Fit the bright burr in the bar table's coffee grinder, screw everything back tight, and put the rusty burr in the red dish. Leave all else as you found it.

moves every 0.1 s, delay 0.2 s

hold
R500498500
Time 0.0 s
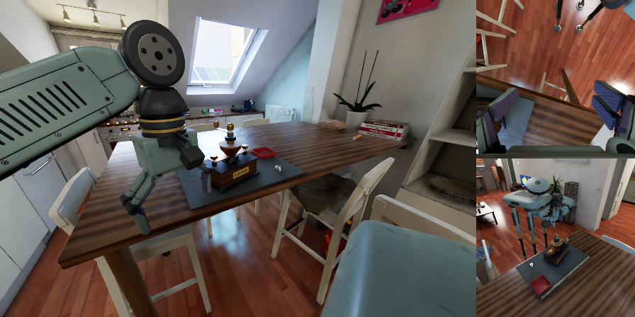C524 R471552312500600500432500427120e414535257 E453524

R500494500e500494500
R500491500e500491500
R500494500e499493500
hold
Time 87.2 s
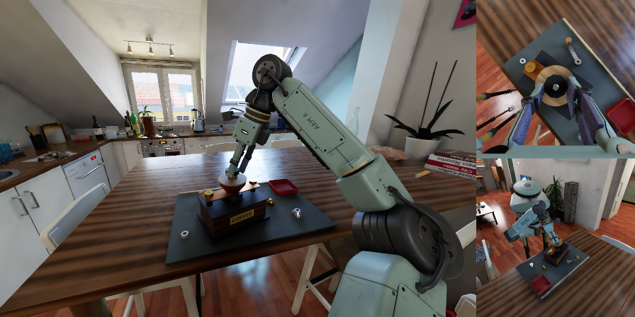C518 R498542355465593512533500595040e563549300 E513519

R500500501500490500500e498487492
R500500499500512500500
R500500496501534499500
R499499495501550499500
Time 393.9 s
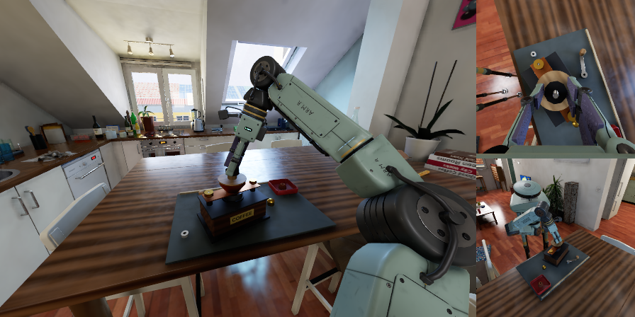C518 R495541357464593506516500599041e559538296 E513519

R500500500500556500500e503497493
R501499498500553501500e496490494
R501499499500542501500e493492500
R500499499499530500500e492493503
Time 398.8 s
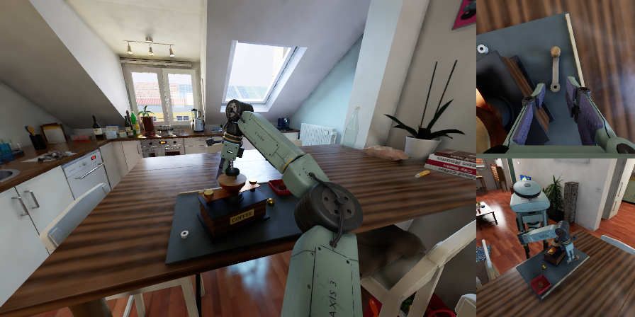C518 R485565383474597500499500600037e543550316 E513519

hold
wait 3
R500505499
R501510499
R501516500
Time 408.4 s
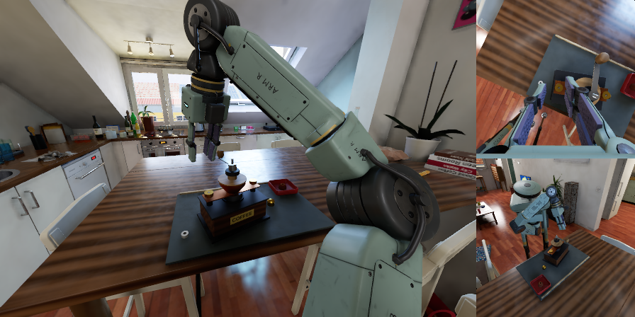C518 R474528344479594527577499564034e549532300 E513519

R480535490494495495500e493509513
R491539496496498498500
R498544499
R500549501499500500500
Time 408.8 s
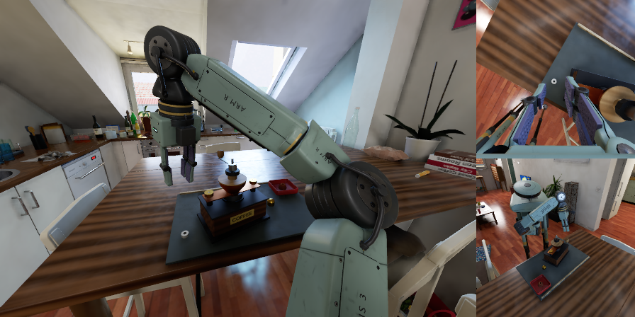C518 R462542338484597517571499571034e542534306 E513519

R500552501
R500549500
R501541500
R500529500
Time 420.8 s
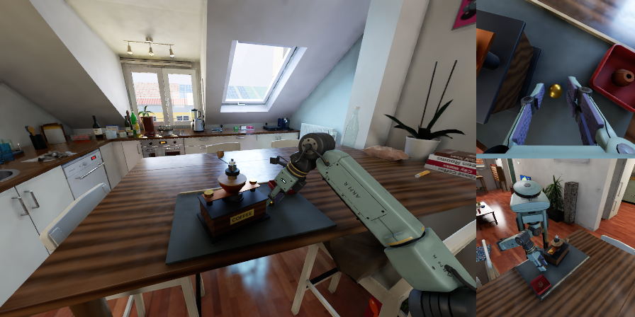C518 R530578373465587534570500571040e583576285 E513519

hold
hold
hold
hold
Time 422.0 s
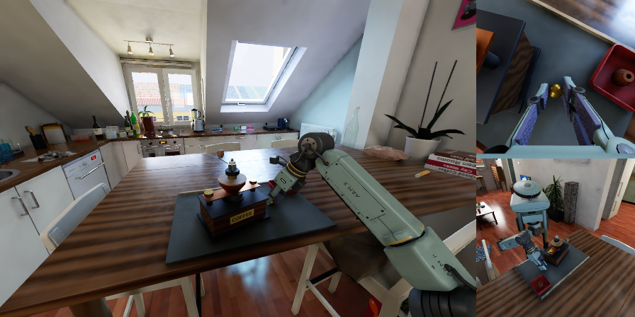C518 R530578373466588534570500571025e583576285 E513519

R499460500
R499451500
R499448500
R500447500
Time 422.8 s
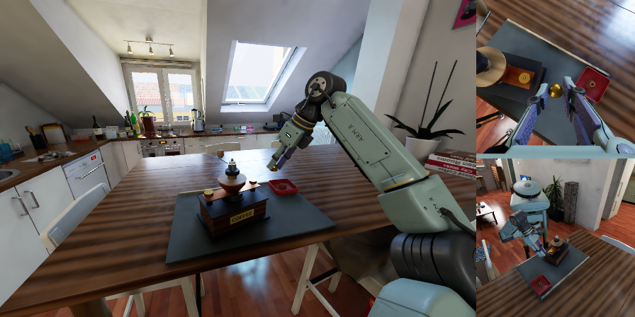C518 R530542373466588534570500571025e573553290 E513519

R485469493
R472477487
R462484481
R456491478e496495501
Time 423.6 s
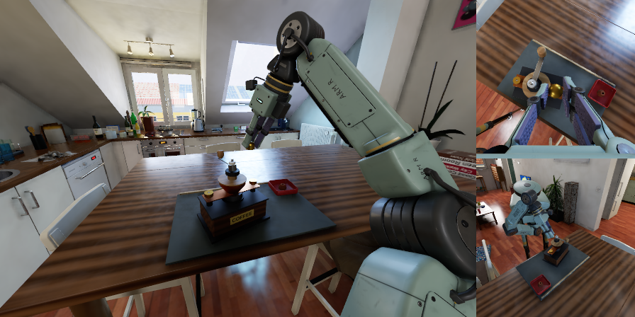C518 R506524361467588535570499571025e562538292 E513519

R485508492
R494505497
hold
hold
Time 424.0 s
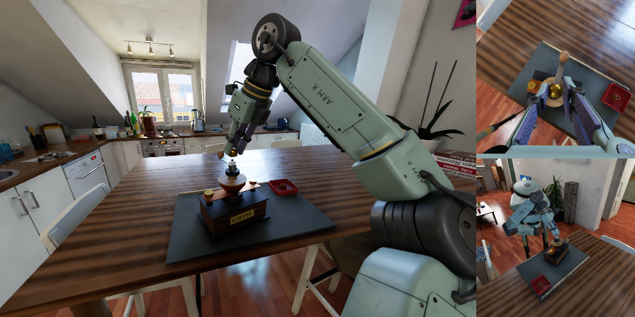C518 R496527356466588534570499571025e562538292 E513519

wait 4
R501501499500500501500
R501502498
R501503499
R500504500
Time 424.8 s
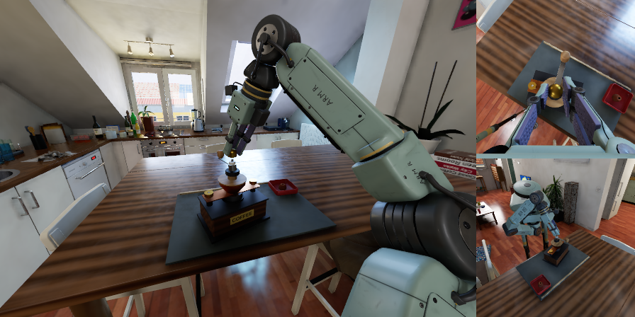C518 R496527356466587534570500571025e563539292 E513519

R500504500
R500503500
R500502500
hold
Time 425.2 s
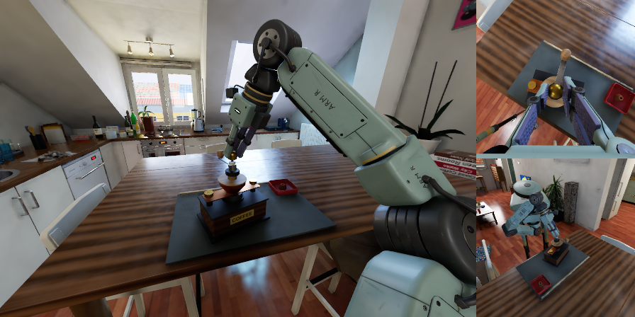C518 R496529356465587534570500571025e564540291 E513519

hold
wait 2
R500501500
R500501500500501500500
R500501500500507500500
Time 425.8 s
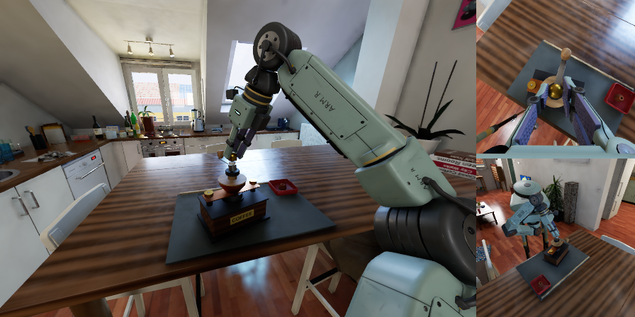C518 R496530356465587534570500571025e564540292 E513519

R500500499500514500500
R500499499500525500500
R500499499500534500500e493484490
R499499499500539500500e488486499
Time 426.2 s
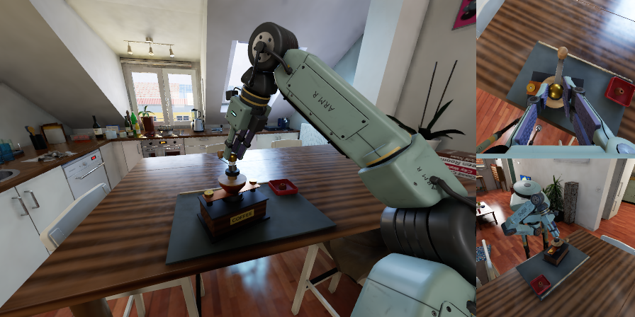C518 R496530356471587539580500560025e564539289 E513519

R499499499500539500500e484490510
R500499500500531500500e485495514
R500499500500519500510e488501514
R501499500500499500500
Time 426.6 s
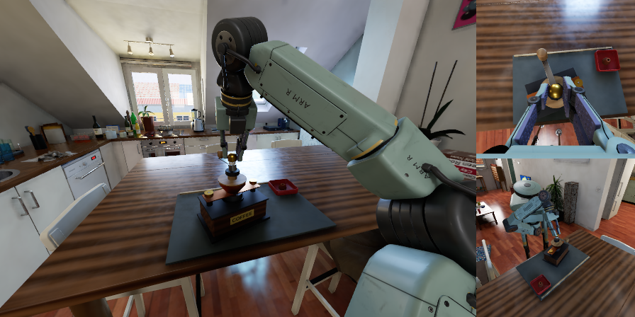C518 R495530356495587548600500510025e560533288 E513519

R501500500500481500500
R501501500500462500500
R501502500499448500500e513532516
R502501501499443500500e507527516
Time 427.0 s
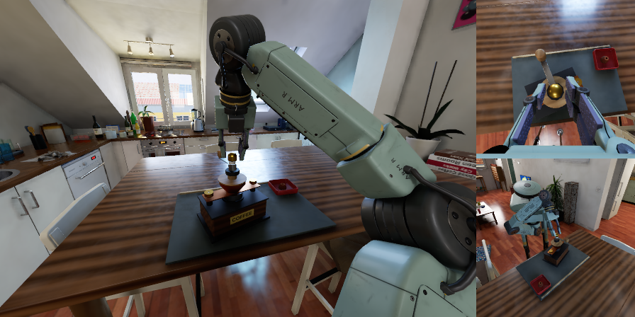C518 R496530356490587548598500520036e559536293 E513519

R501501502500442500500e500517514
R500501502500442500500e491506513
R500501501500443500500e482498516
R500500501501455501500e483489509
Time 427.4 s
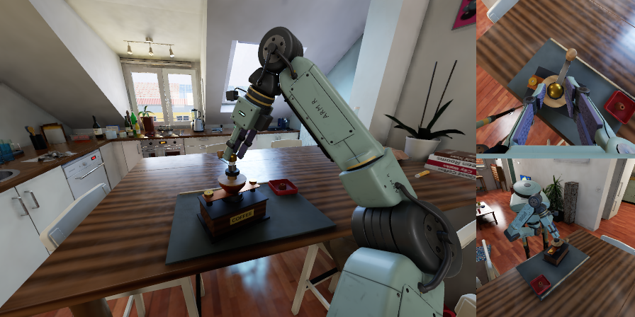C518 R496530356458588524551501586035e562547299 E513519

R499500501501470500484e490482494
R500500499501495500500
R501500499500516500500e513489478
R501500499500537500500
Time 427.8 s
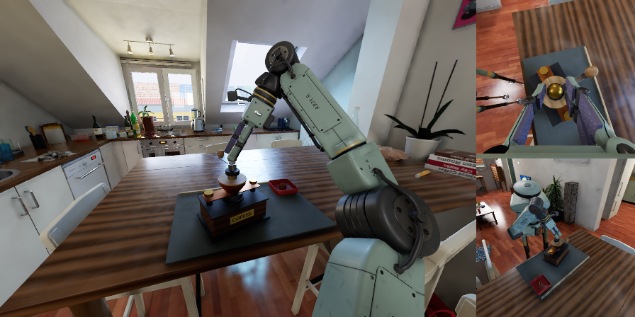C518 R496531357451587498497500600034e556543302 E513519

R500501498500551499500e522490465
R500501498500558499500e515494475
R500501499499558500493e504493486
R499501499500558500500e494489496
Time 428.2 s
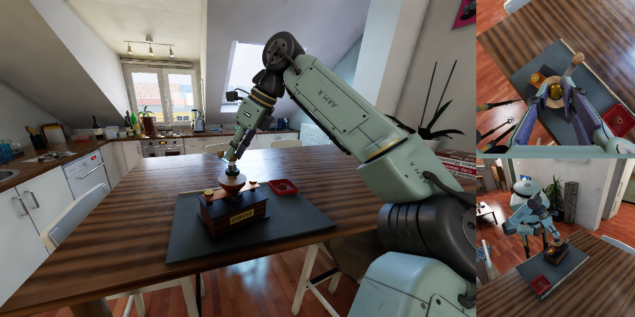C518 R496531356459587526553500585025e563538290 E513519

R499501499500557500500e485485504
R499500499500545500500e482489511
R500500499500529500510e485497515
R500500500500506500500
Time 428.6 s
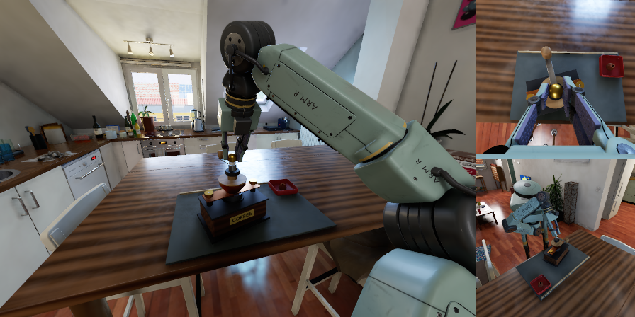C518 R495531356491587548598500519025e562534287 E513519

R501500500500484500500
R501500500500463500500e512530517
R501500501500449500500
R501501502499443500500e506528517
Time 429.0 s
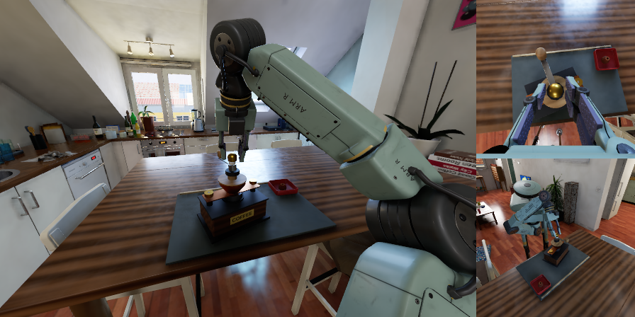C518 R496531356490587547598500521035e560535292 E513519

R501501502499442500500e499514511
R501499501500442500500e491504512
R500500501501444500500e483498516
R500500501501455501500e483489509
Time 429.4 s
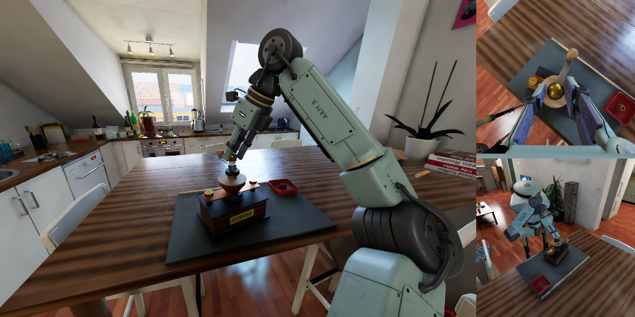C518 R496531356458588524550501586035e562546299 E513519

R500500501500470500500e487481497
R500499500500485499500
hold
hold
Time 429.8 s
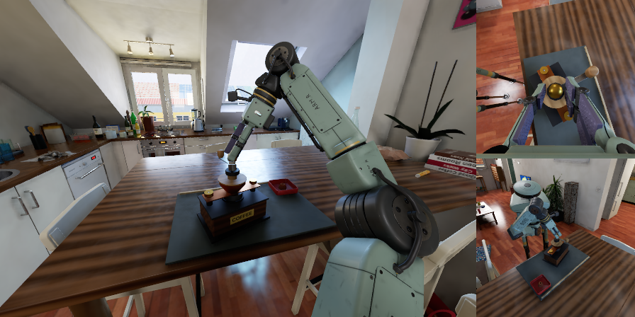C518 R496531357451587497495501600035e556543303 E513519

hold
R501500500501510500484e510497488
R500500500501523500500
R501500498501539500500
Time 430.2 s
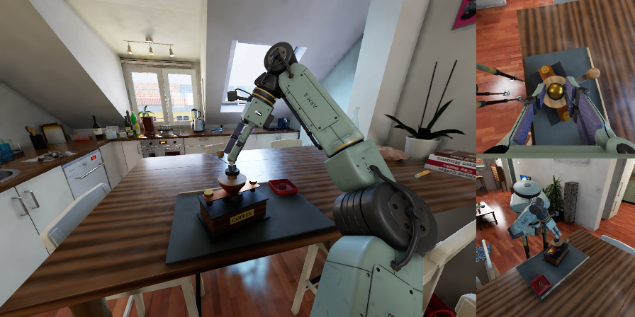C518 R496531357452587497494501600035e555541303 E513519

R500500498501551500500e523491463
R500500499500557501500e515497477
R500500499500559501500e505495488
R499500499500559501494e494489496
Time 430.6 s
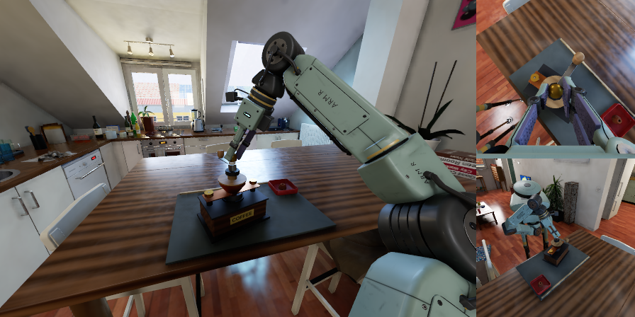C518 R496531356459587526553499585025e563538290 E513519

R499500499500556501500e485483502
R499499500500544501500e482487509
R500499500500529501511e485496514
R501499500500505501500
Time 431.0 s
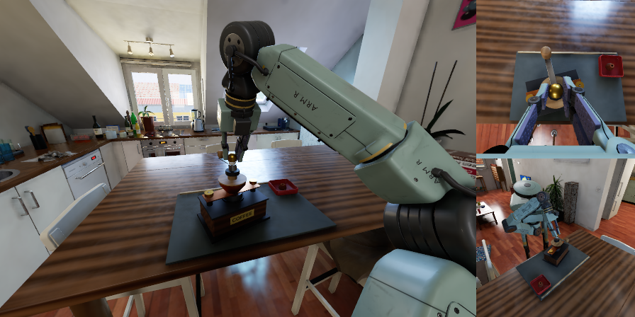C518 R496531356492587549598500518025e562534287 E513519

R501500500500483500500
R501500500499463500500e512530517
R501500501499449500500
R501501502500442500500e506530519
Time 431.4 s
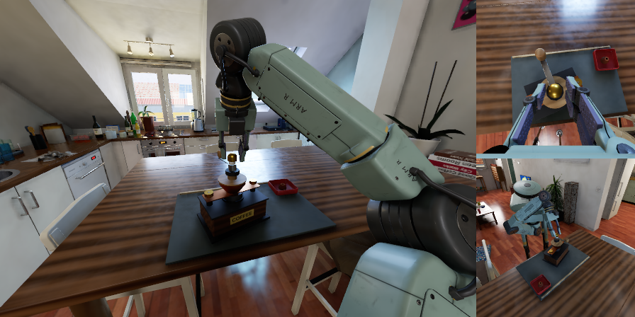C518 R496531356491587548598500520036e560535292 E513519

R501501501500441500500e500514511
R501500501500440500500e491505513
R500500501501444500500e482498518
R499500502501455500500e482489509
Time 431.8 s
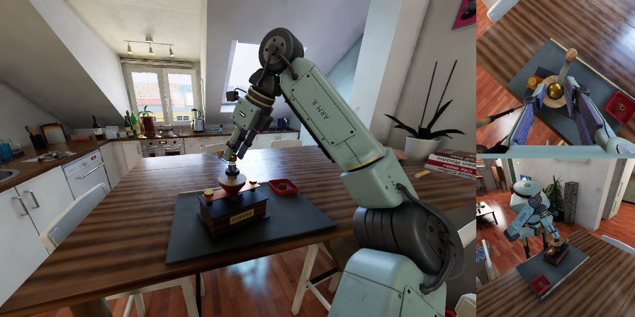C518 R496530356458587525551500586036e562547299 E513519

R500499501501472500483e489481496
R500499499501495499500e502484486
R500500499500516499500
R500501499500537500500
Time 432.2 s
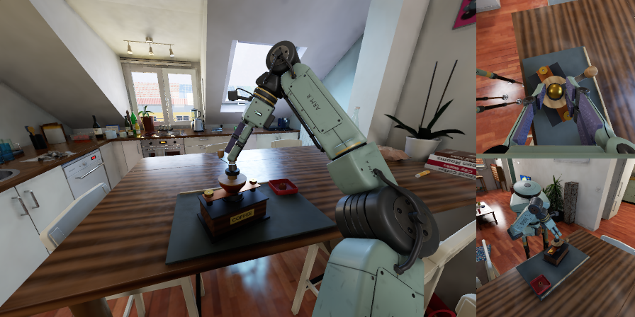C518 R496530357451587499498500600034e556543303 E513519

R500501499500552500500e523491464
R500501499500557500500e515494474
R500501499500559500500e505492484
R499501499499559500500e494487493
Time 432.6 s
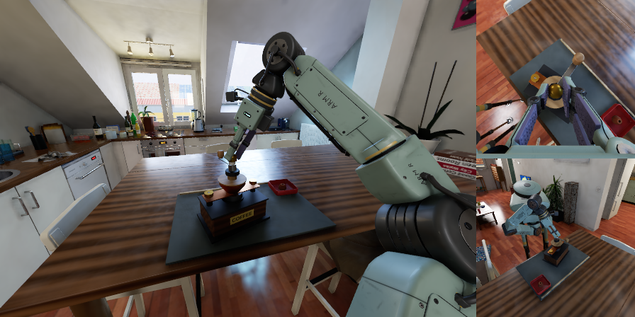C518 R496531356459587526553499585025e563539291 E513519

R499501499500557501500e485483501
R499501500500545501500e482489509
R500501500500528501511e486498515
R500501500500506501500
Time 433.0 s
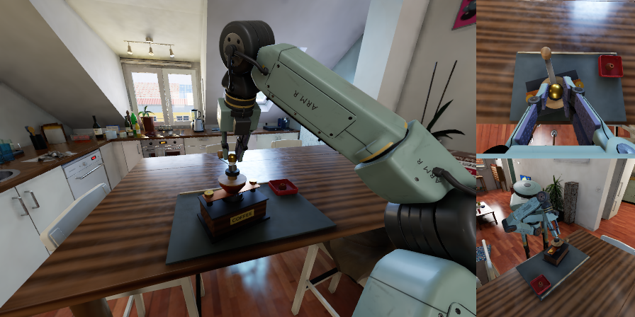C518 R496531356491587549598500518025e562534287 E513519

R501501500499485500500e507518513
R502500500499463500500
R501500501500448500500
R501500502500443500500e506529518
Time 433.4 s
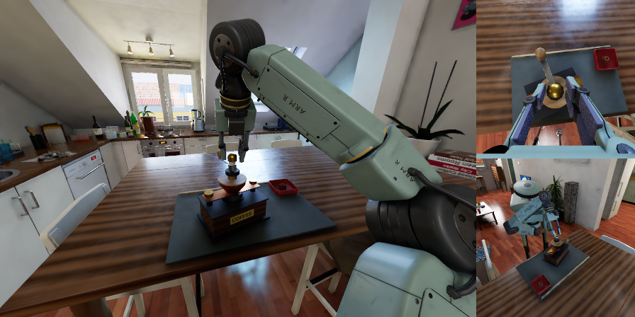C518 R496531356491587548598500520036e560536292 E513519

R501500502500442500500e499514512
R500500501500441500500e490505514
R500500501500444500500e482500517
R500500502501455500500e482489509
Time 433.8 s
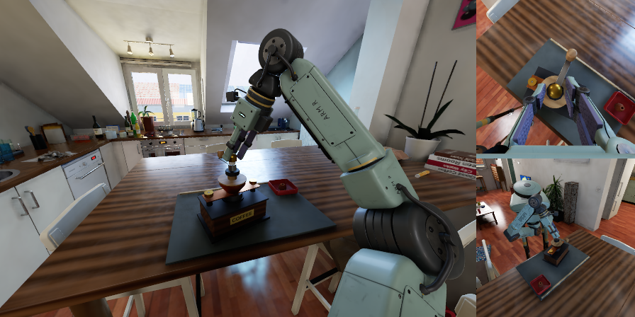C518 R496531356458587525551500586036e562547299 E513519

R500499501501470500500e488481497
R501499499501485500500
hold
hold
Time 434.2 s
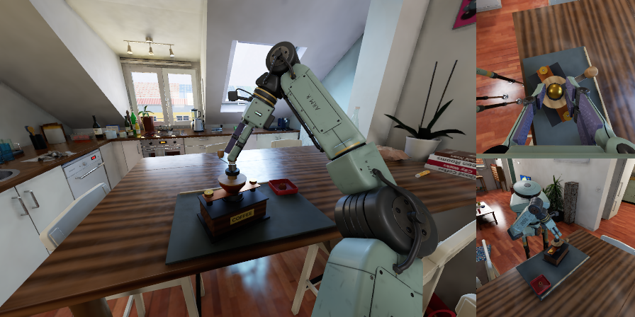C518 R496530357451587498495500600036e556543303 E513519

R500500501500500499500
hold
R499500500
hold
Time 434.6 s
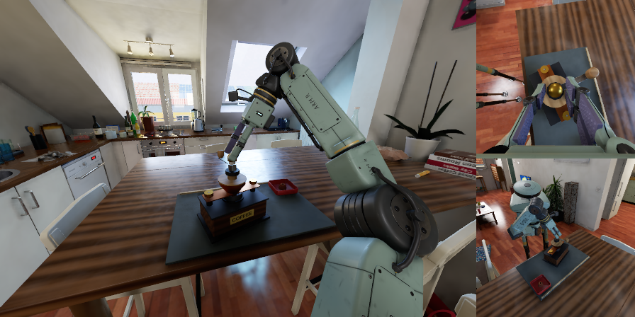C518 R496531357451587497493499600036e555542303 E513519

hold
R500500499500510500483
R500500499500522500500
R500500498500538500500e523488465
R499500498500551500500e522488463
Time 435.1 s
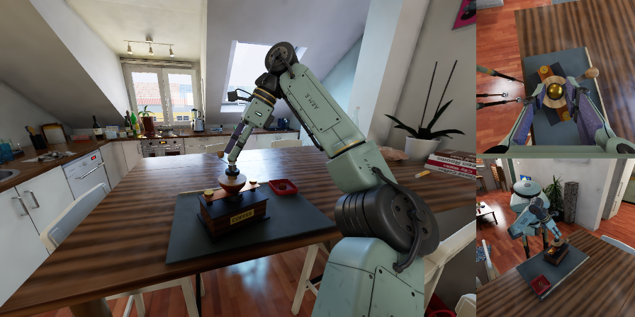C518 R496531357451587500499500600036e556542301 E513519

R499500499500558500500e515491472
R499500499499558500500e504490484
R499501499500558500500e494486492
R499500499500557501504e485484501
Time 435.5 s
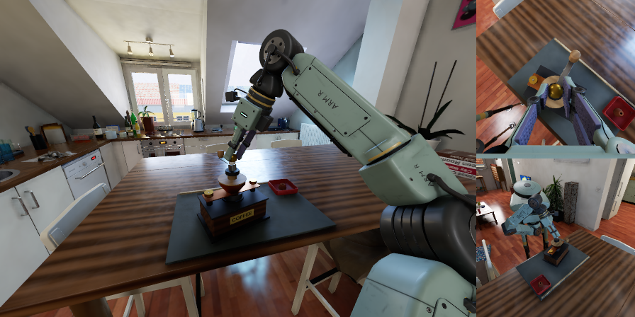C518 R496531356462587530562499578026e564538289 E513519

R499500500500544501500e482490511
R499500500500529501510e485498517
R500500500500506501500
R500500500499484500500
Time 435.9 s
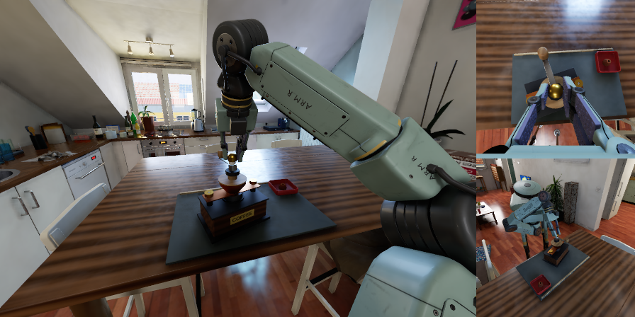C518 R496531356495587549599499512025e560532288 E513519

R501500500499463500500e512530517
R501500501500448500500
R502501502500443500500e507529517
R501501501499442500500e500514511
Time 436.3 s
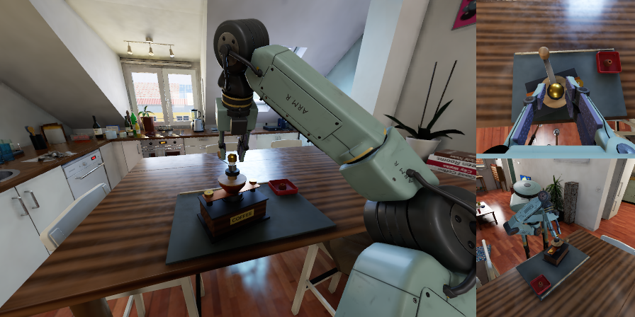C518 R495531356486588546596500529036e561539294 E513519

R501500501500440500500e491503512
R500500502500444500500e482498516
R500500502500455500500e482489509
R499500500501470500484e489481496
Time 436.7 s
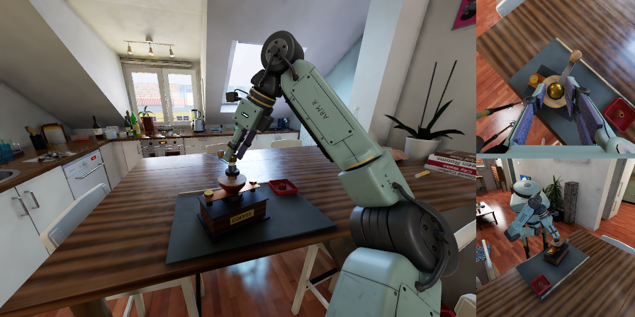C518 R496531356456588520541500591036e561547301 E513519

R500499499501494500500
R501499499500517500500e513490479
R501500499500538500500
R500501499500552499500e523489462
